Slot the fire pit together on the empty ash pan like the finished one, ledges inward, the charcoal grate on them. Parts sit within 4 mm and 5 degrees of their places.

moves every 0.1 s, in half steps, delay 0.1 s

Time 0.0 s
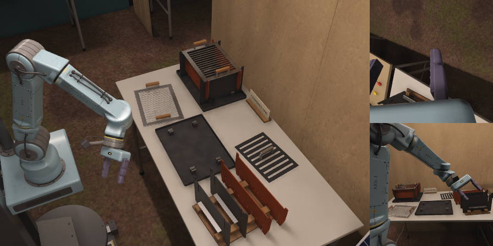C545 R429751436475566429427535558072e375675494

hold
B505500500
B517500500
B531500500
B538500500
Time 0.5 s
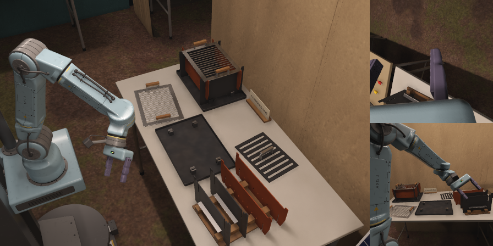C545 R433751438476566429427536558072e377675495

B534500500
B518500500
hold
hold
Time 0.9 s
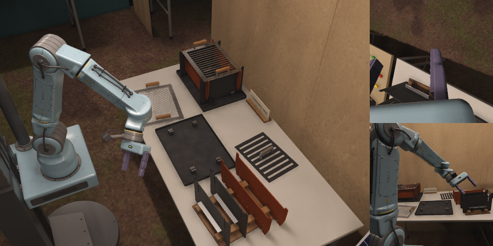C545 R444751443475566429426535558072e390675500

hold
hold
hold
hold
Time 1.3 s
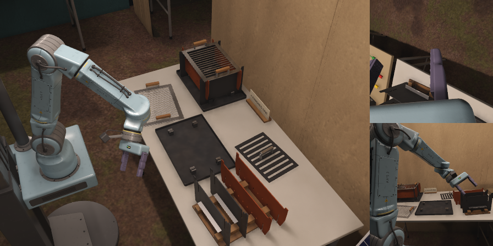C545 R443751442475566429427535558072e389675500

R502500502500500500471
R515500509
R533502520500496500500
R556504533502488502500
R573506542502482502500
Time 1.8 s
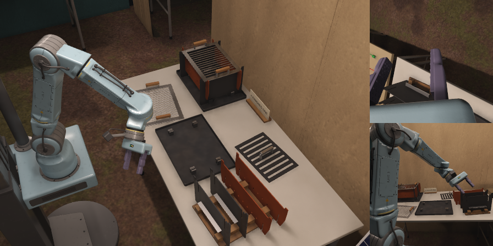C545 R448751445477566428425535556044e393676501

R579508541504474502500
R578510539504466504500
R576508538504464504500
R576510538504464504500
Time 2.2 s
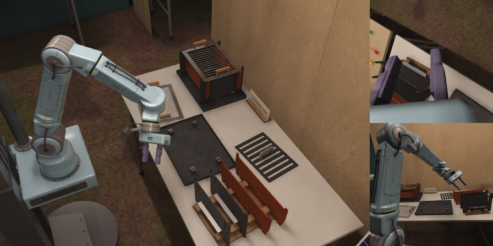C545 R463753453488567427416532543043e399678503

R574512534502464504500
R574512534502462504500
R572512536502464506500
R572514536502464506500
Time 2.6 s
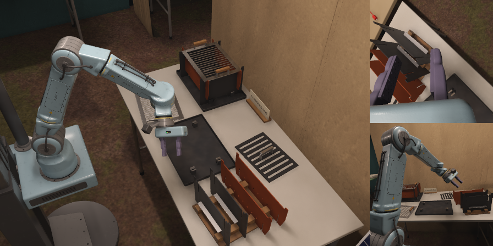C545 R479755461506569428406528519043e405681505

R572516536502464504500
R572514534502464504500
R572516534502464506500
R572518532500464506500
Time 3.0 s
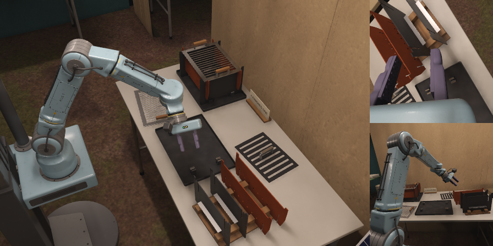C545 R497759469523571433403523491043e414685506

R572520534500462504500
R572520534500464504500
R570520534498464504500
R570522534498464506500
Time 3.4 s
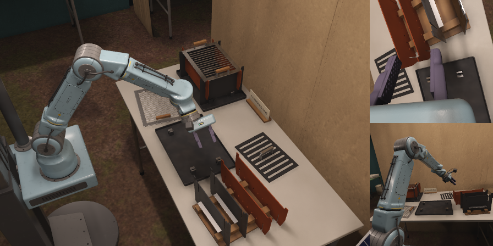C545 R511763476536572441407520468043e419689506

R570522534498464506500
R570524534498464504500
R570526534498464504500
R568528532496464504500
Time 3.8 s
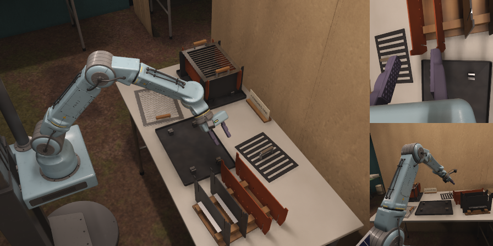C545 R526768483547573451419515444043e428696504

R568530532496462504500
R568532534496462504500
R566534532496464502500
R564538532496464502500
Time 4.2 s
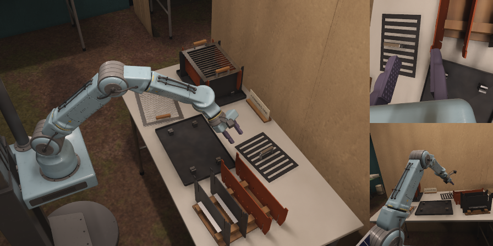C545 R541774490556574463436510423043e437705502

R562538530496464502500
R562542528494464502500
R560544529494464502500
R556548529494464502500
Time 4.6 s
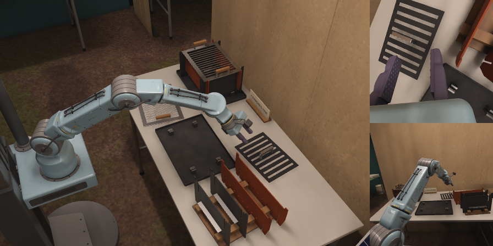C545 R555783497563575477459506409043e447717498

R554554529494464500500
R552558529496466500500
R550566525496472500500
R543570519496478500500
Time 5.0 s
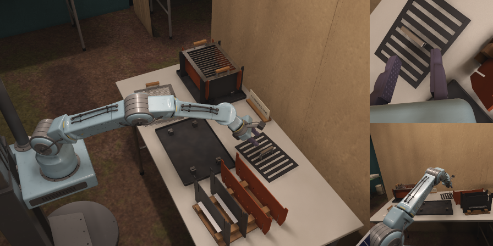C545 R567794504566575491485502401043e456734494

R531558518498486500500
R519540509
R508520504500498498500
hold
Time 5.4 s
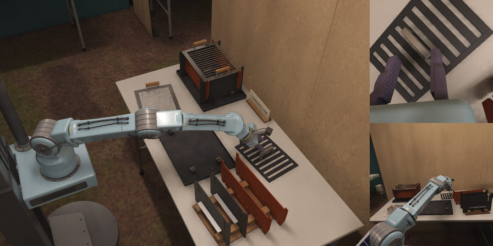C545 R574807507566575497495500400043e461751496

hold
hold
R504514502
R510530501
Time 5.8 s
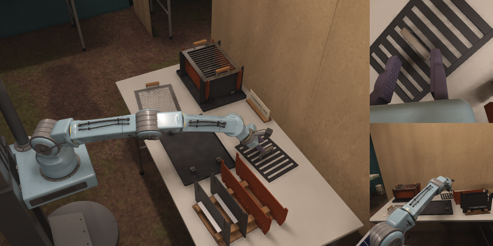C545 R574807507567575497496500400043e462753496

R512540503
R512538503
R512534503498500500500
R510526501
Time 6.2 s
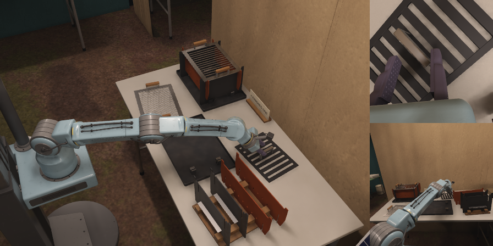C545 R576815508566575497496500400043e463760498

R504514502500500500500
hold
hold
hold
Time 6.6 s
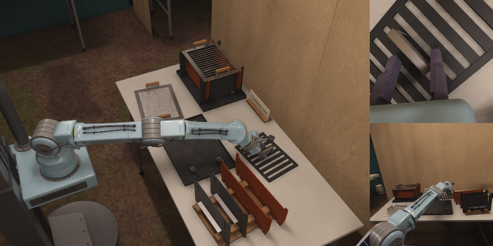C545 R578818508566575497496499400043e464766500

R500500500500500500460
R500500500500500500460
R500500500500500500460
hold
R500500502500500500500
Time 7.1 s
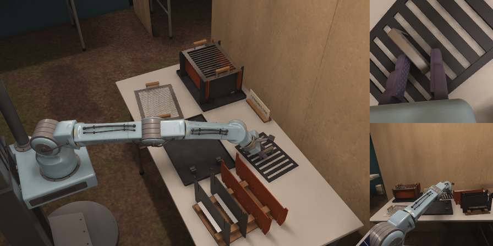C545 R577818508566575497496499400029e464766500

R493500510500498500500
R483500525500494500500
R470498542500490500500
R463498552500486500500
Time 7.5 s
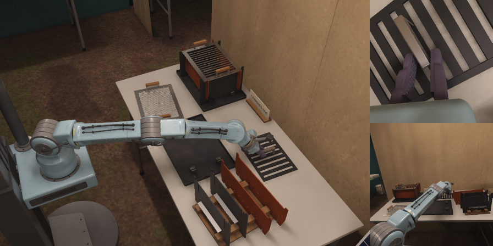C545 R576819511566575500501499400018e463762498

R459496555500484500500
R459496559500482500500
R458496565500480500500e490458499
R458496561500480500500
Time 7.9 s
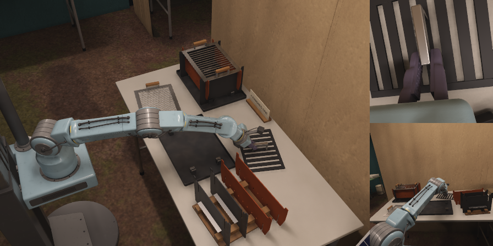C545 R567819522566575508513499401012e461750498

R457496559500480500500
R458496561500480500500
R457494559502480500500
R459494555502480500500
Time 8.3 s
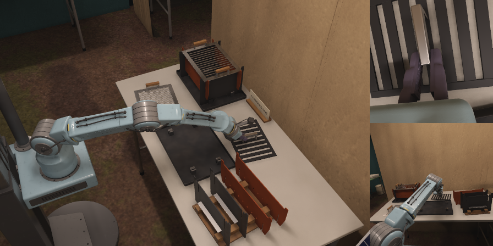C545 R558819536563575517527499404012e459742499

R468494542500484500500
R476496533502488500500
R487496517
hold
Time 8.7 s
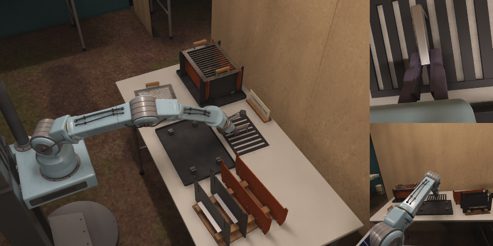C545 R551819545560576525539500408012e458739500

hold
hold
hold
hold
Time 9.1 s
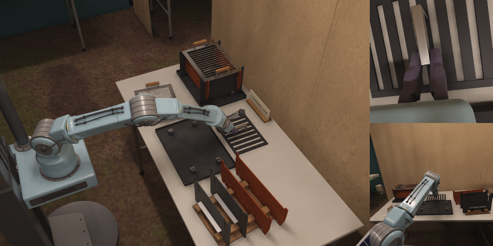C545 R551819546561575526539500408012e458738500

R498494498
R498492498
hold
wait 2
R500494500502500498511
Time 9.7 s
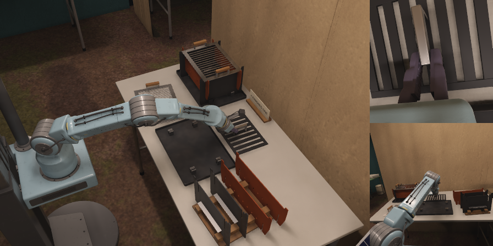C545 R551818546560576525539500408012e458738500

hold
R498500498500500500500
hold
R498496498
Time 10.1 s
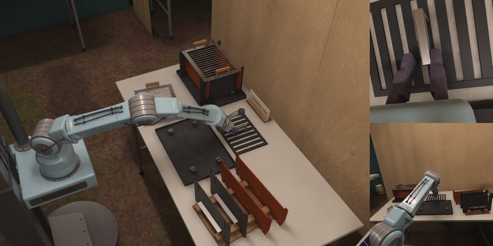C545 R551817546561575526539500408023e458737500

R496482494
R493464490
R487442489
R483422489
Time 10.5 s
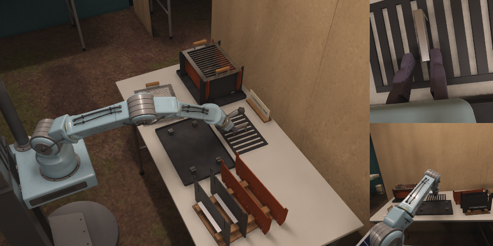C545 R550814545561575526539500408023e456734499

R481410487
R486410475500506502500
R489412457498518504500
R490418440498528508500
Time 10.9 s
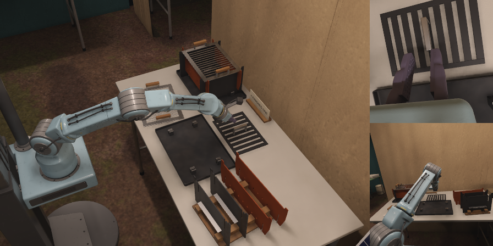C545 R546793540561575524536500407023e448719493

R490430430499532510500
R489440420499536510500
R487448421499538510500
R487454419501538510500
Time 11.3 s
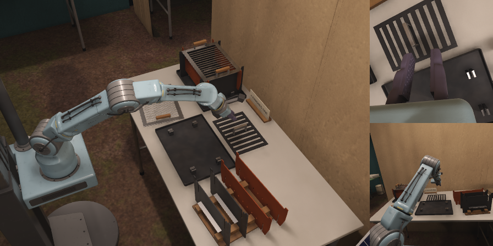C545 R544780526560579510515500401023e443712491

R489460415501536510500
R487462411501536510500
R485466411501536510500
R485468409502538508500
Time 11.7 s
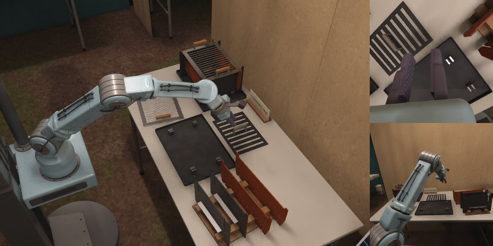C545 R541770506554584492484501401023e437705489

R485472409502538508500
R484474407503536510500
R482480407505536510500
R482486407506538508500
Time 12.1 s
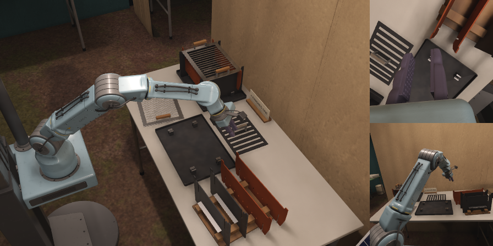C545 R538764488546587481461501408023e435704486

R482490405504538508500
R484496405504536508500
R484504405506536508500
R482512407506538506500
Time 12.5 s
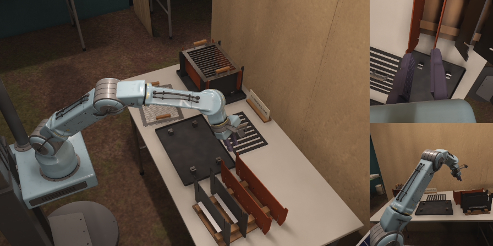C545 R534762468534590474437502422023e436706482

R483526411508538506500
R485540423508532506500
R486558433506528504500
R491562450504522502500
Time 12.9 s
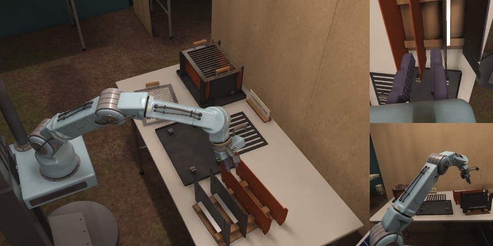C545 R530767449523593472418503442023e439711475

R494552474
R497536488500504502500
hold
R502504500
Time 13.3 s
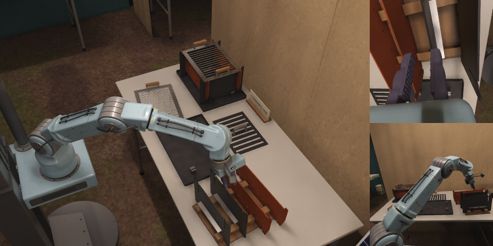C545 R529778442519594472413503451023e441716471

hold
hold
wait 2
R500502502
R500504502
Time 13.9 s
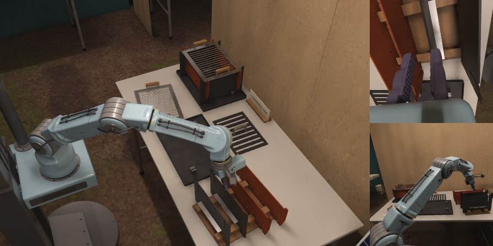C545 R529779442518594471413502452023e441716471

hold
hold
hold
R502516498
R502532496e503514488
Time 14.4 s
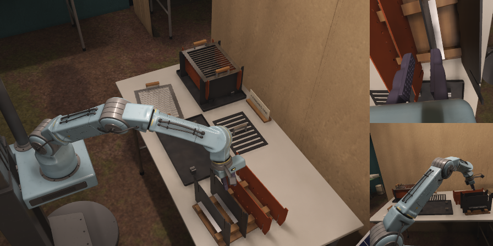C545 R529779442518594471413502452023e441716471

R504542496500498498500
R504542496
R504534498
R504528498
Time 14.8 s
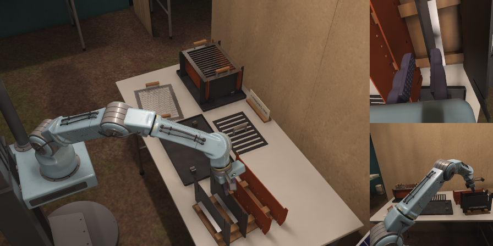C545 R530787441520594471413503451023e442719469

R502514500
R502504500
hold
hold
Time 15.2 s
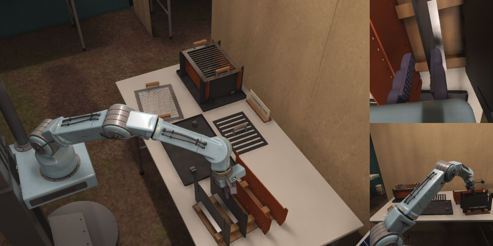C545 R530791441520594471413503451023e443721469

R500500500500500500477
hold
hold
hold
hold
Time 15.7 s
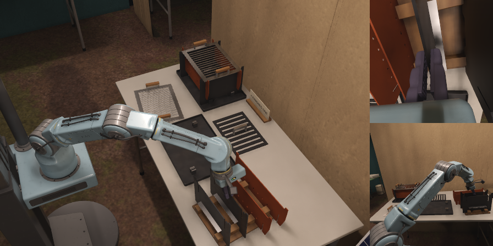C545 R530791441520594471413503451003e443721469

hold
R500498500
R500486500
R500470500
R498444502
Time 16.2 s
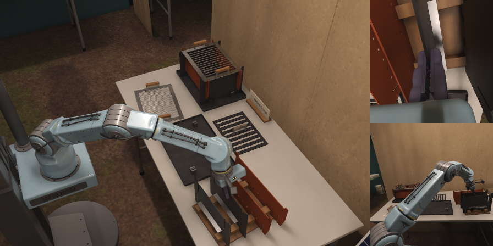C545 R531789441519594472413503451003e443721469

R496426506
R491410525500492500500
R485406545500484500500
R478412565500476498500
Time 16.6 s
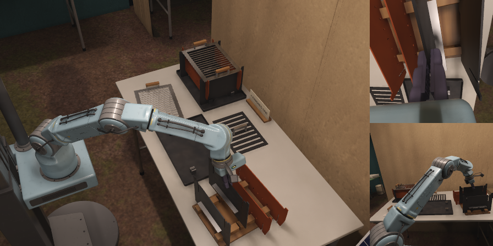C545 R529772446520594473416502446003e438713472

R474426576498470500500
R471438586498466500500
R470446594500466500500
R468454594500466500500
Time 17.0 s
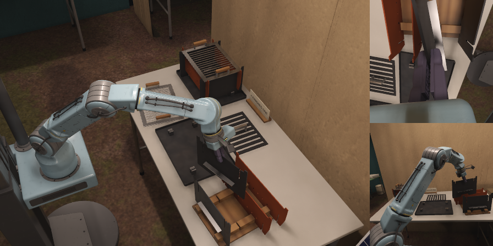C545 R524760461526594477430502429003e431703477

R468462596500464500500
R466470600500464500500
R464474602500464502500
R464480602500466500500
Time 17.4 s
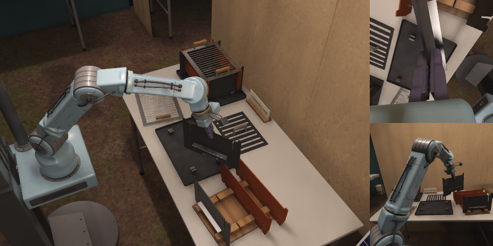C545 R517753482531594485451502413003e422693483

R464486602500466500500e471478518
R462494604500464500500
R464498600500466500500
R464504602498466500500
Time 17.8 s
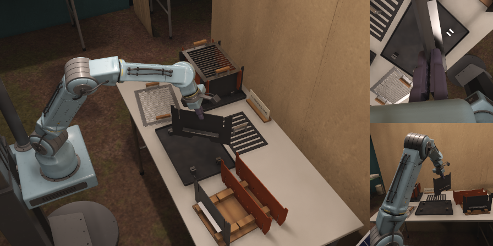C545 R509752504533594493476501403003e415688487

R464510602498464500500
R464520600500464502500
R464526598500466502500
R466536594500464500500
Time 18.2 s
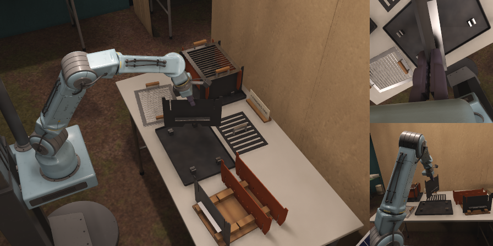C545 R501756526534594501502501400003e413686492

R465544590500464500500
R467556584500466500500
R472564574498468500500
R477572559498474502500
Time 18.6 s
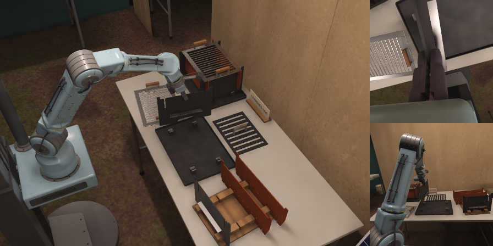C545 R494770547532594510531500405003e418689497

R483570545500482502500
R488556529500490500500
R493536514500496500500
R496514504
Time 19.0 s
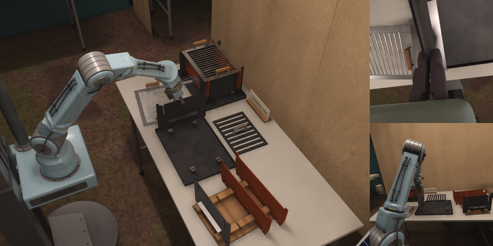C545 R491782555531594513540499408003e423692500

hold
hold
hold
hold
R502502498
